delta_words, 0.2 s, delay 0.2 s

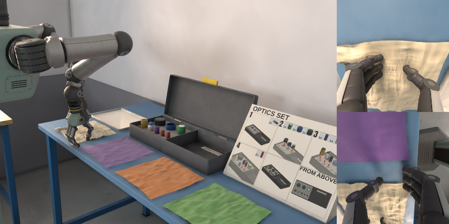R -392 625 1515, 9 99 8, -77 12 -63, 44, tips 0 -32 145, 23 30 147, 0 30 147, -23 30 147. L -453 629 1728, 0 100 -1, 78 0 63, 45, tips 0 32 145, 23 -30 146, 0 -30 147, -23 -31 147. Base. Camera 647, 1 30 95, 100 -2 0

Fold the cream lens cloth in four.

R up 3 near 1 tipaway 0 open 1t500500500i500504500m500500500r500505501 L up 6 tipaway 0 open 2t500501500i500499500m500499500r500499500 B500500500
